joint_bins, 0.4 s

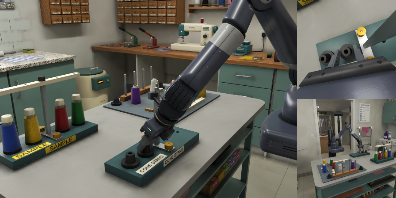R joints -58 54 82 -52 38 100, 444 411 868, 56 -3 -83, -4 -100 0, 43. Torso joints 522. Base. Camera -34 1047 1274, 56 -77 -31, -81 -59 -1

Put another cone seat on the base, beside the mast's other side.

128 94 124 159 154 87 113 128 128 128 128
